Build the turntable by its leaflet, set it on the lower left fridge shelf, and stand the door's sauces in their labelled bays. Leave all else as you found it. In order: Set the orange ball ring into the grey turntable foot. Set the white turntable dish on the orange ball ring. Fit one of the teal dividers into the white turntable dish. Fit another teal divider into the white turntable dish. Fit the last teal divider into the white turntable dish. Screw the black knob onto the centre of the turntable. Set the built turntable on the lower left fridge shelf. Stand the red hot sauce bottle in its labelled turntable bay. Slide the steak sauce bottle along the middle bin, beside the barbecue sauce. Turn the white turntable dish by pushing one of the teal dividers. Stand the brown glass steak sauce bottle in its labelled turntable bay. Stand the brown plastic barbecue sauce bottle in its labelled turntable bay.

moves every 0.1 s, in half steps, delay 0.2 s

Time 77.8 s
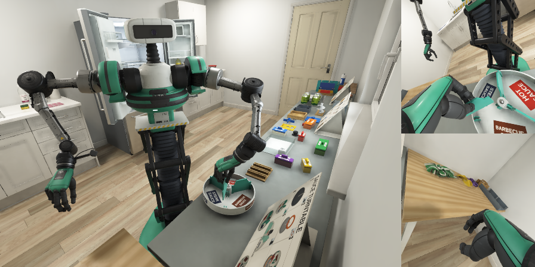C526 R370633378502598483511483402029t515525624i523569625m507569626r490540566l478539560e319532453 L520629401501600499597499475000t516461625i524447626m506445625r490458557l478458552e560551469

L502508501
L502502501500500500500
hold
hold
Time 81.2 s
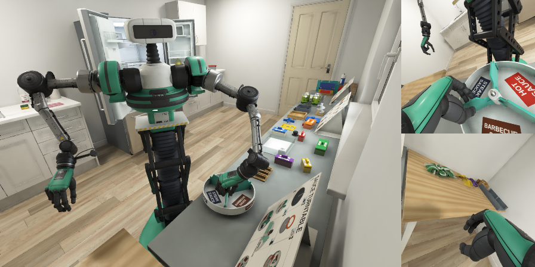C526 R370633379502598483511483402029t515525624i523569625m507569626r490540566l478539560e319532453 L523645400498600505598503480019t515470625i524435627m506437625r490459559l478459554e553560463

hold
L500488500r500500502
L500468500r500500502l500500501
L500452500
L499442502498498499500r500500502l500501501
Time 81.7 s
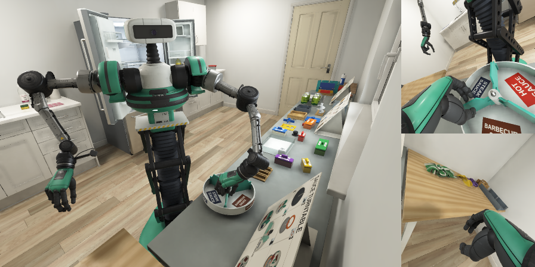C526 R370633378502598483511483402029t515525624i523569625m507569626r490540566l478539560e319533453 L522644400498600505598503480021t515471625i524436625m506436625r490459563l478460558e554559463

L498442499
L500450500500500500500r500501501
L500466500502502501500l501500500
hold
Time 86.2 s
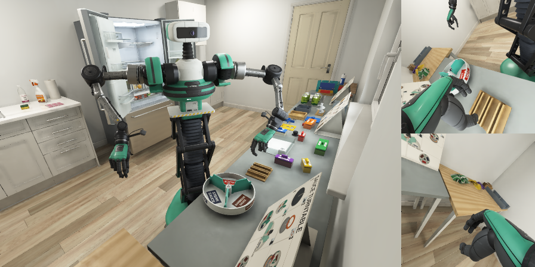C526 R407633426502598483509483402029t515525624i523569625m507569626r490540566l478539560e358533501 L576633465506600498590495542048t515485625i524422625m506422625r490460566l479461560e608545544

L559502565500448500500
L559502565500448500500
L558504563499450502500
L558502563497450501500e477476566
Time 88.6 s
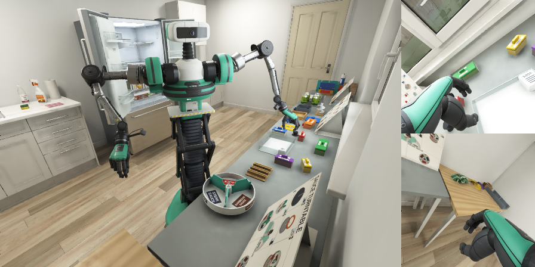C526 R407633426502598483509483402029t515525624i523569625m507569626r490540566l478539560e358533501 L648637541501600501413501549048t515485625i524422625m506422625r490460566l479461560e600511573

L557502557498452499500e517506452
L550504549500458500500e520508435
L544506543500462500500e520512423
L542510539500462500500e520524416
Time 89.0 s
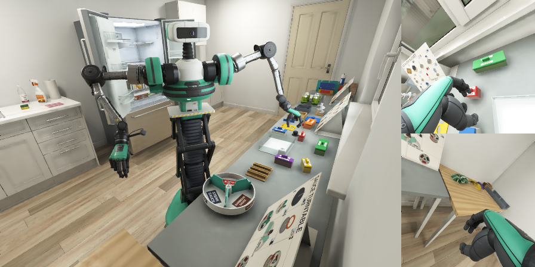C526 R407633426502598483509483402029t515525624i523569625m507569626r490540566l478539560e358533501 L660638554501600500401501513048t515485625i524422625m506422625r490460566l479461560e602512566

L542512539500462500500e517534421
L544516540500462500500e514544434
L544524543501462503500e513558447
L541528541501464503500
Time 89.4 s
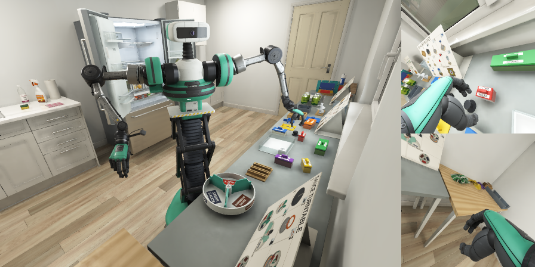C526 R407633426502598483509483402029t515525624i523569625m507569626r490540566l478539560e358533501 L670640564501600500401500484048t515485625i524422625m506422625r490460566l479461560e606517550

L530526532500472500500
L518520520501482498500
L507512511
L502504504500496500500
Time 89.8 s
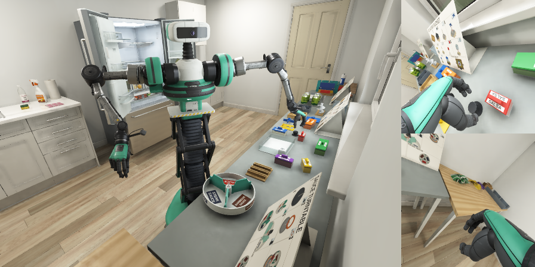C526 R407633426501598483509483402029t515525624i523569625m507569626r490540566l478539560e358533501 L678645572500600499408500462048t515485625i524422625m506422625r490460566l479461560e609528543

L499500502500498500500
hold
hold
hold
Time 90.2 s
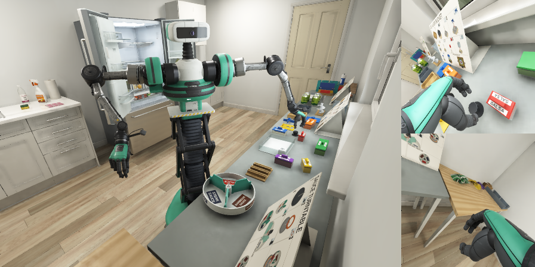C526 R407633426502598483509483402029t515525624i523569625m507569626r490540566l478539560e358533501 L679646573500600500409500459048t515485625i524422625m506422625r490460566l479461560e609531542

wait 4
L500498512
L498496522
L499496525
L499496521
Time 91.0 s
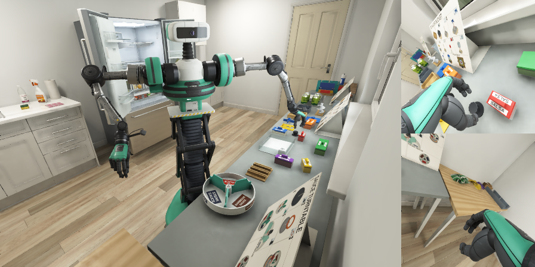C526 R407633426502598483509483402029t515525624i523569625m507569626r490540566l478539560e358533501 L679646574500600500409500459048t515485625i524422625m506422625r490460566l479461560e609531542

L498498515
L499498506
hold
hold
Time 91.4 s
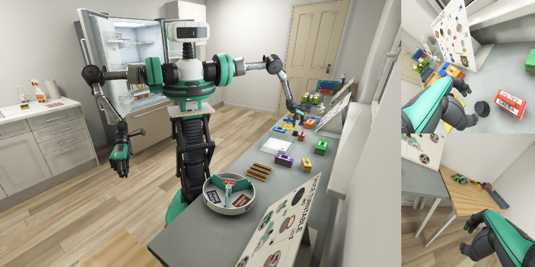C526 R407633426502598483509483402029t515525624i523569625m507569626r490540566l478539560e358533501 L679645578500600500409500459048t515485625i524422625m506422625r490460566l479461560e609531546

hold
L499502502500504500500e500504496
L499506502500510500500e501508505
L502510501500516500500e500506523
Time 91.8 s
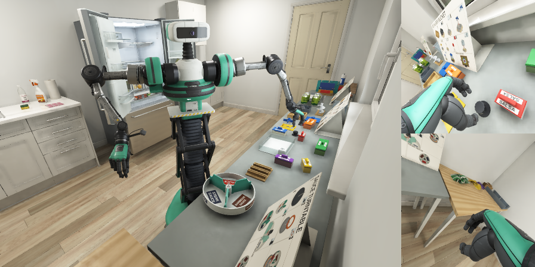C526 R407633426502598483509483402029t515525624i523569625m507569626r490540566l478539560e358533501 L679645578500600500409500459048t515485625i524422625m506422625r490460566l479461560e609530546

L502514501500522500500e499508537
L503516502501528498500e498512546
L502520504501530498500e495520551
L501520503500528500500e493518543
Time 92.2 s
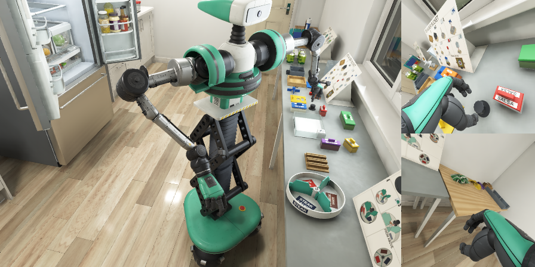C536 R520704415509598485549483415029t515525624i523569625m507569626r490540566l478539560e444604463 L703719668500600500424500435048t515485625i524422625m506422625r490460566l479461560e651603613

L498518501499524498500
L500512500499518498500
L500506500500510500500
L500502500500506500500
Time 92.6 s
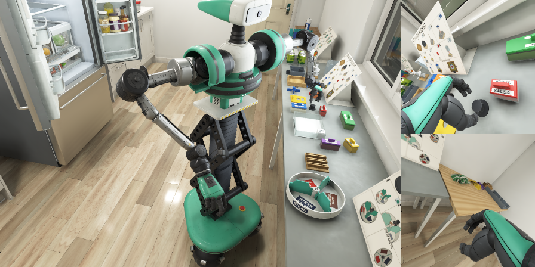C536 R520704415509598485549483415029t515525624i523569625m507569626r490540566l478539560e444604463 L702724668500600500413500451048t515485625i524422625m506422625r490460566l479461560e647607621

hold
hold
L501500502
hold
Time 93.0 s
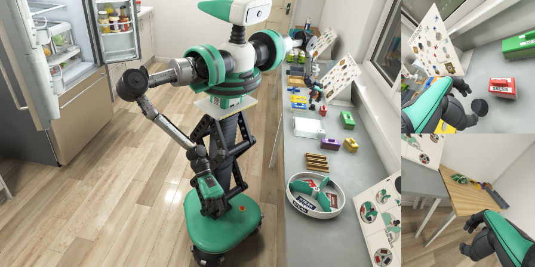C536 R520704415509598485549483415029t515525624i523569625m507569626r490540566l478539560e444604463 L702724668500600500411500454048t515485625i524422625m506422625r490460566l479461560e646608622

hold
L499514496
L497528492
L497534495
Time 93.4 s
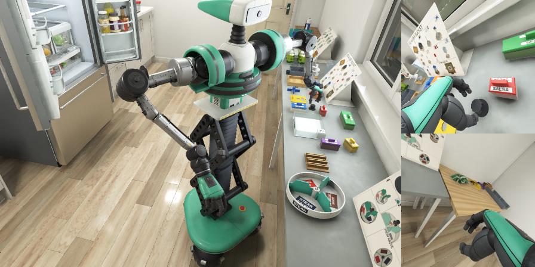C536 R520704415509598485549483415029t515525624i523569625m507569626r490540566l478539560e444604463 L702725668500600500411500454048t515485625i524422625m506422625r490460566l479461560e645608623

L499528498
L500516500
hold
hold
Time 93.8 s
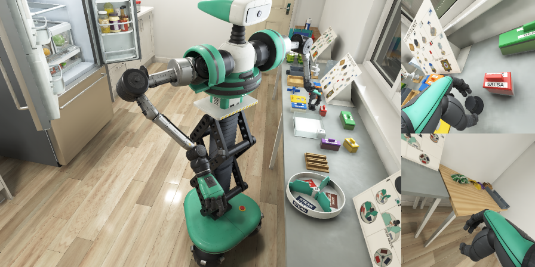C536 R520704415509598485549483415029t515525624i523569625m507569626r490540566l478539560e444604463 L702731667500600500411500454048t515485625i524422625m506422625r490460566l479461560e642614626

hold
L498500501t500493500i500505500m500505500
hold
Lt500494500i500505500m500505500
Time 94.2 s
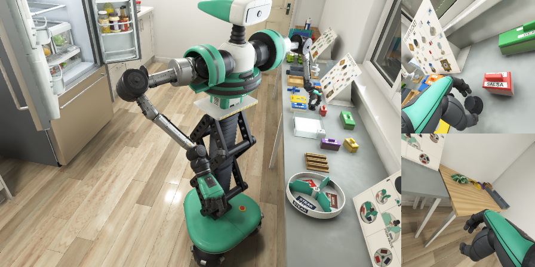C536 R520704415509598485549483415029t515525624i523569625m507569626r490540566l478539560e444604463 L702732667500600500411500454048t515484625i524422625m506422625r490460566l479461560e642614627

Lt500495500i500505500m500505500
Lt500496500i500505500m500505500
Lt500496500i500505500m500505500
Lt500495500i500505500m500505500
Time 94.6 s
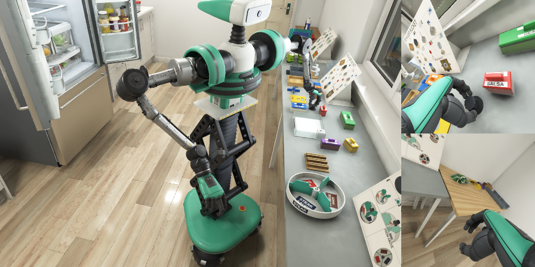C536 R520704415509598485549483415029t515525624i523569625m507569626r490540566l478539560e444604463 L702732667500600500411500454032t515476625i524429625m506429625r490460566l479461560e642614627

Lt500500499i499500500m500502500
Lt500494498i499502499m500502499
Lt501488497i499504499m500504498r500500498l500500498
Lt501484496i500507498m500506497r500500497
Lm500506498l501500497
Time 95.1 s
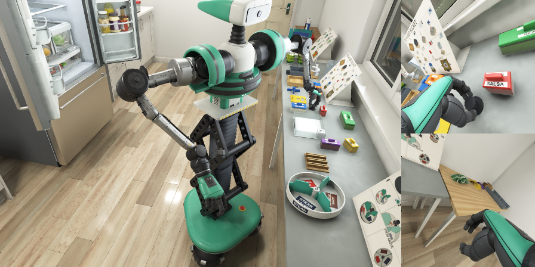C536 R520704415509598485549483415029t515525624i523569625m507569626r490540566l478539560e444604463 L702732667500600500411500454029t515475624i523431625m506432625r490460566l479461560e642614627

L500492500r500500497
L499478498r500500497l501499497
L499460496r500500497
L497446492
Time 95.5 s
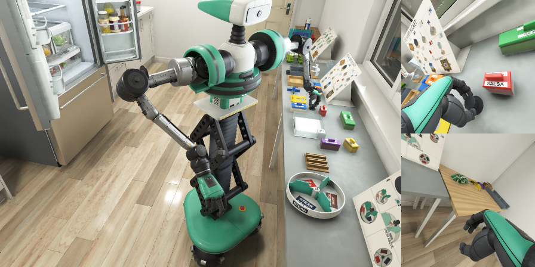C536 R520704415509598485549483415029t515525624i523569625m507569626r490540566l478539560e444604463 L702731667500600500411500454026t515473624i524432625m506432625r491460562l479461556e642614626

L492430488t501487497r499500497l500500498
L488416486
L487408485
L485406486501500502500r500499499l500499498
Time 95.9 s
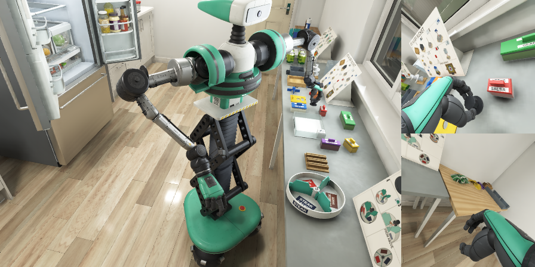C536 R520704415509598485549483415029t515525624i523569625m507569626r490540566l478539560e444604463 L701720666500600500411500454026t515473624i524432625m506432625r490460559l479460554e648603618

L485412486e508434444
L487422487e502444453
L490440490r500498499l500499499e497458468
L495458493
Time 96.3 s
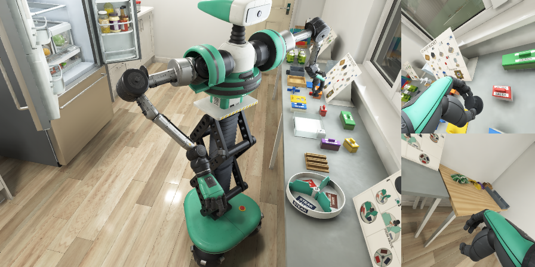C536 R520704415509598485549483415029t515525624i523569625m507569626r490540566l478539560e444604463 L698700663500600501411501454026t515473624i524432625m506432625r490460557l479459551e652587605

L498476497
L497490499
hold
hold
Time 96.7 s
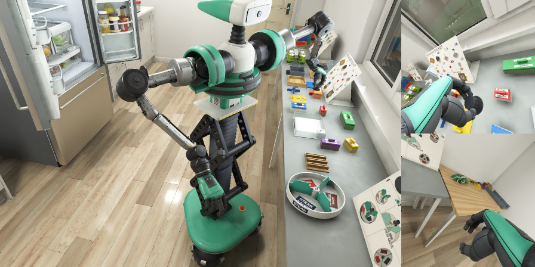C536 R520704415509598485549483415029t515525624i523569625m507569626r490540566l478539560e444604463 L697690662500600500411500454026t515473624i524432625m506432625r490458556l478458551e651580600

hold
hold
B501499500
B505492500
B513480499
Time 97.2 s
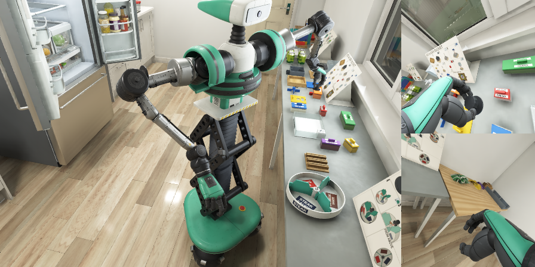C536 R520704415509598485549483415029t515525624i523569625m507569626r490540566l478539560e444604463 L697690662500600500411500454026t515473624i524432625m506432625r490458556l478458551e651580600

B521467498
B527458498
B529455498
L496492491502500499500 B528457498
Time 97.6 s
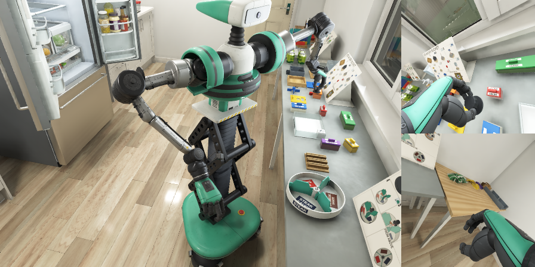C536 R517703405508598484549482415029t515525624i523569625m507569626r490540566l478539560e441604454 L694692651499600499411499454026t515473624i524432625m506432625r490458556l478458551e648580591

B523465498
L503508512 B515478499
B505492500
hold
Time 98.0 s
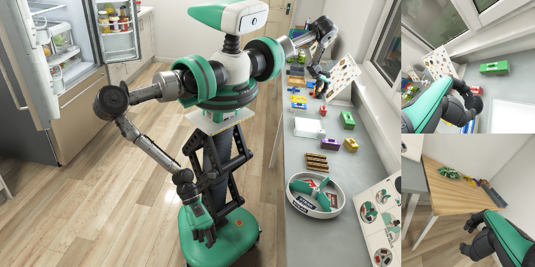C536 R509706383509599486549483414029t515525624i523569625m507569626r490540566l478539560e435604434 L688689628500600501411501455026t515473624i524432625m506432625r490458556l478458551e642580570

hold
Lt502487497i498507499m499507498r499499499
hold
hold
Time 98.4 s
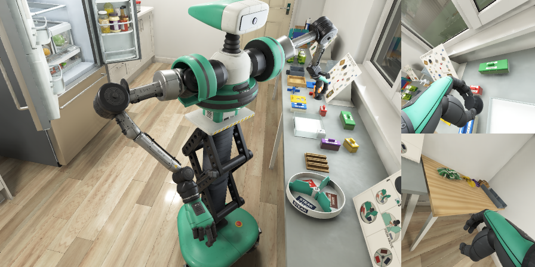C536 R510704385508598484549482414029t515525624i523569625m507569626r490540566l478539560e434604432 L688691630500600500411500455026t515473624i524432625m506432625r490458556l478458551e642580568

hold
hold
hold
hold
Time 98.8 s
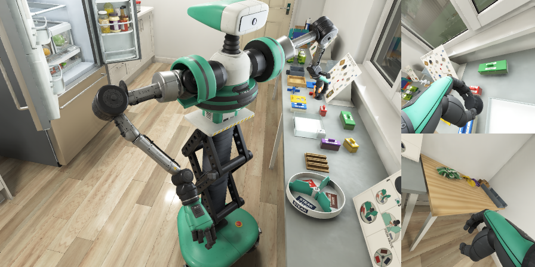C536 R509705383509599485549483414029t515525624i523569625m507569626r490540566l478539560e434604432 L688690628500600501411500455026t516474624i523432626m506433625r489457556l478458550e642580568

hold
L501498497
L504502499500498500500
L512510504498496501500e493502522
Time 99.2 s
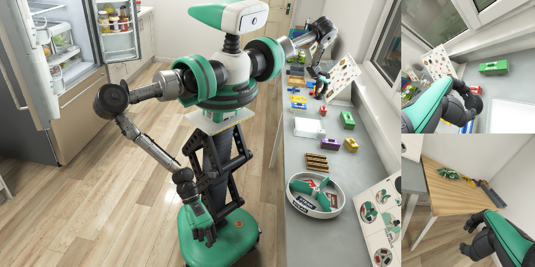C536 R509704384509598485549483414029t515525624i523569625m507569626r490540566l478539560e434604432 L688690629500600500411500455026t516474624i523432626m506433625r489457556l478458550e642580568

L519516506498494501500t500487497e489502537
L524520507497492499500e488508542
L530522509496490501500e486512546
L536526507498486501500e483520550
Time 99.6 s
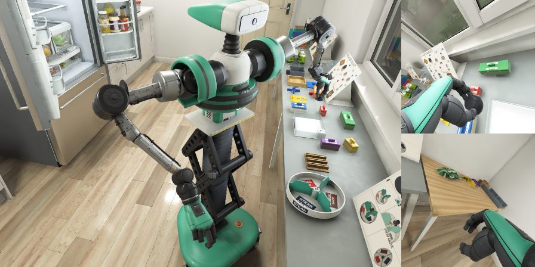C536 R509704384509598485549483414029t515525624i523569625m507569626r490540566l478539560e434604432 L691693629499600499412499452026t516474624i523432626m506433625r489457556l478458550e640581572

L542526505500484500500e483528553
L546528503500484500500e483536550
L548526503499482498500e485546549
L552526501499478498500e488554540
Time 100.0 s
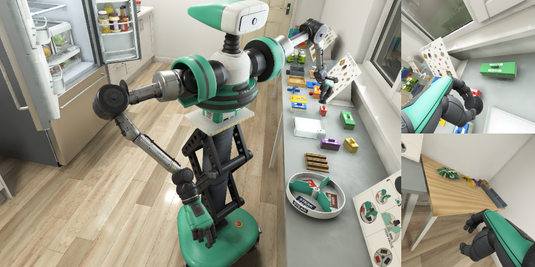C536 R509705384509598485549483414029t515525624i523569625m507569626r490540566l478539560e434604432 L699700630499600498418498443026t515474624i523432626m506433625r489457556l478458550e637585583

L553524500502476499500e495562528
L552520494502474499500e497568524
L550516488503472498500t499487497i500507498m501506498e498564511
L546512483503470498500e506564501
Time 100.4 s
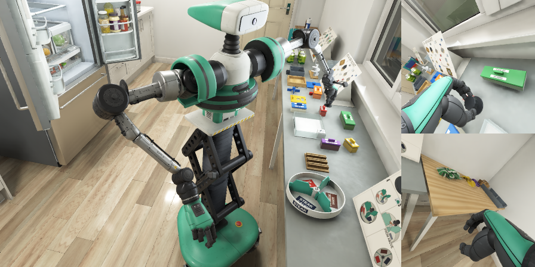C536 R509704384509598485549483414029t515525624i523569625m507569626r490540566l478539560e434604432 L710706629499600498427497431026t515474624i523432626m506433625r489457556l478458550e634596592

L537508480502470499500
L531506474502470499500
L527498472503472501500
L520498469501474502500t502486497
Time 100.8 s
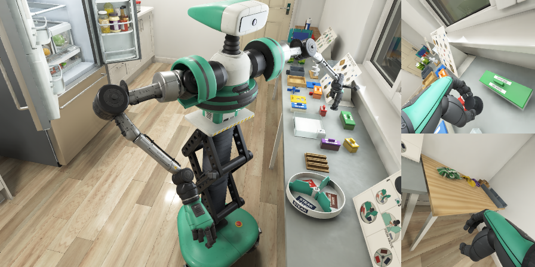C536 R509705384509598485549483414029t515525624i523569625m507569626r490540566l478539560e434604432 L719708624500600499444499417026t514474624i524433625m507433625r489457556l478458550e635610592

L516494470499476503500e515532468
L512492472499480503500
L511490473499484503500
L504498481499488503500
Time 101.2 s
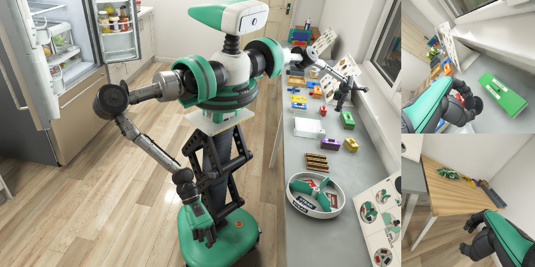C536 R509704384509598485549483414029t515525624i523569625m507569626r490540566l478539560e434604432 L724707617499600500460499408026t514474624i524433625m507433625r489457556l478458550e637619587

L502496489500492500500
hold
hold
L487494477501508497500
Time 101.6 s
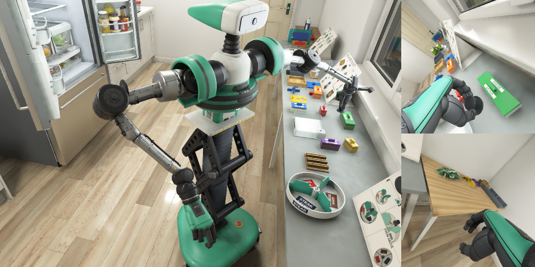C536 R509705384509598485549483414029t515525624i523569625m507569626r490540566l478539560e434604432 L725706614498600500467499405026t514474624i524433625m507433625r489457556l478458550e639622583

L471492454501514497500
L454490437501520497500
L445490419500524500500
L440492405500528500500t503486496
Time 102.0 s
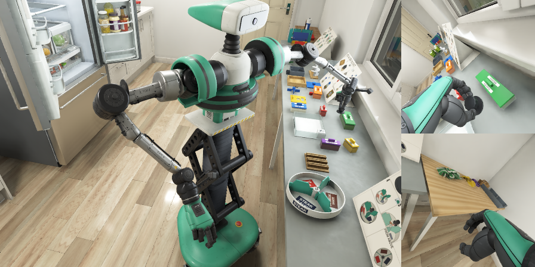C536 R509704384508598485549483414029t515525624i523569625m507569626r490540566l478539560e434604432 L721705608500600500461500408026t514474624i524433625m507433625r489457556l478458550e637615588

L441494400498528501500
L443496399499528503500
L446496399499530503500
L444496400499530503500
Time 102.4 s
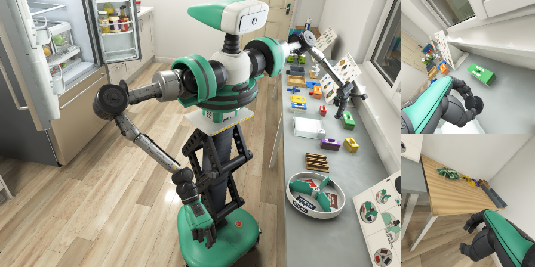C536 R509704384509598485549483414029t515525624i523569625m507569626r490540566l478539560e434604432 L709703588500600500444501417026t516474624i524432625m507433625r489457556l478458550e633602595

L444496400499530503500
L445496402499528503500
L445496402498528501500
L445496402500530500500t500487497
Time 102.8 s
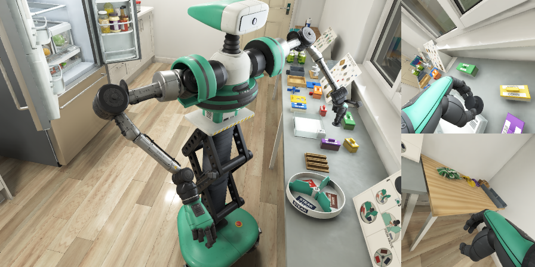C536 R509704384509598485549483414029t515525624i523569625m507569626r490540566l478539560e434604432 L697702567499600501427500431026t516474624i524432625m507433625r489457556l478458550e631598596

L445496402500530500500
L443496403499528503500
L445496402499528503500
L445496402500528500500
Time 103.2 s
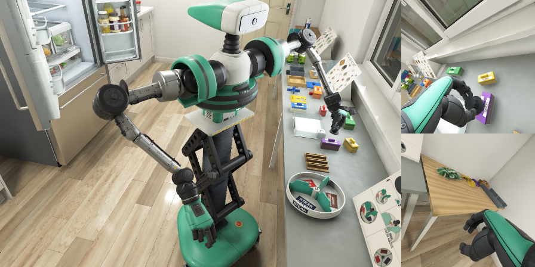C536 R509704384509598485549483414029t515525624i523569625m507569626r490540566l478539560e434604432 L685701546500600501414500449026t515474624i524432625m507433625r489457556l478458550e632600595

L445494402500528500500
L443494403499528503500
L443496403499528503500
L445496405500528500500
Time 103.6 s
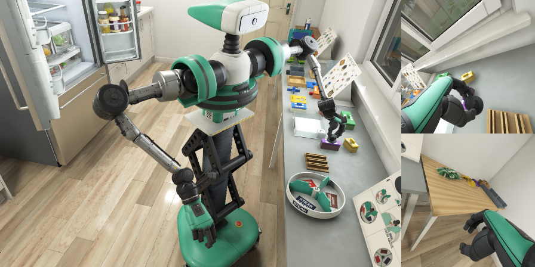C536 R509704384509598485549483414029t515525624i523569625m507569626r490540566l478539560e434604432 L673699525500600501405500467026t515474624i524432625m507433625r489457556l478458550e636608591

L445494402498530501500e517556457
L445494402498530501500e517554450
L445494402498528501500e515554444
L443496403500528500500
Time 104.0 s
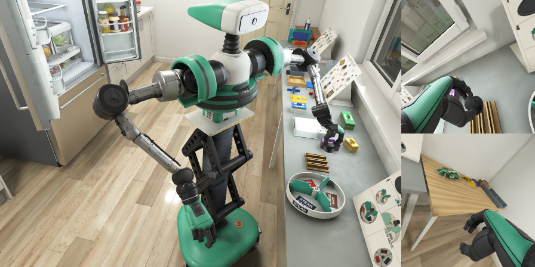C536 R509704384509598485549483414029t515525624i523569625m507569626r490540566l478539560e434604432 L660698504499600501401499489026t515474624i524432625m507433625r489457556l478458550e639620584

L443494403500528500500
L445496405498528501500
L446496404497528499500
L447500405498528501500e500538425
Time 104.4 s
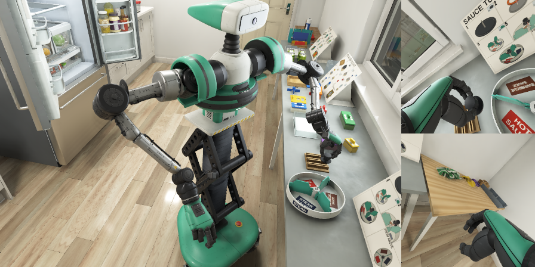C536 R509704384509598485549483414029t515525624i523569625m507569626r490540566l478539560e434604432 L648696483500600501400500510026t515474624i524432625m507433625r489457556l478458550e642632571

L450502408498526501500e497532425
L458504424498522501500e494524438
L470504445498516501500
L483504468497510499500
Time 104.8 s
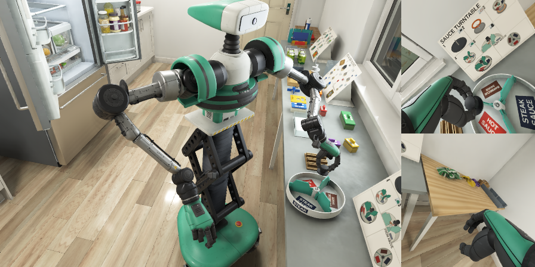C536 R509705384509598485549483414029t515525624i523569625m507569626r490540566l478539560e434604432 L637696463500600501404500529026t515474624i524432625m507433625r489457556l478458550e641641554

L491502487
L498500497
hold
hold
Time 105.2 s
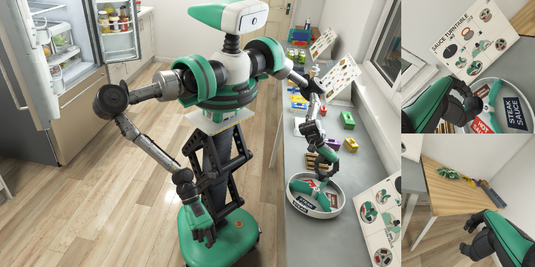C536 R509704384509598485549483414029t515525624i523569625m507569626r490540566l478539560e434604432 L633697457500600500406500535026t515474624i524432625m507433625r489457556l478458550e640644548

L498514497
L495532493499500498500
L495542496
L498542497
